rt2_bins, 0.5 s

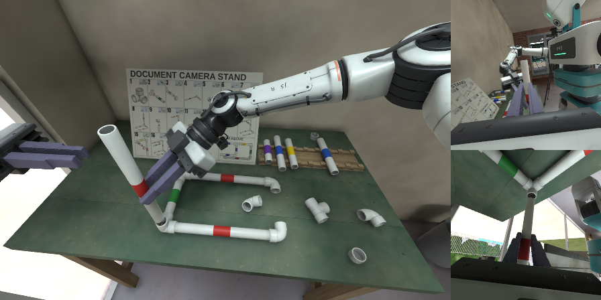R 398 123 194, -30 77 -56, -93 -37 -1, 26. L 421 217 301, -24 -97 0, -97 24 0, 12. Base. Head -10 44. Camera 151 -14 537, 71 -13 -69, -17 -98 0

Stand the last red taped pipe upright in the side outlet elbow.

0 128 128 126 128 129 127 255 128 128 128 128 128 128 231 128 128 128 128 128
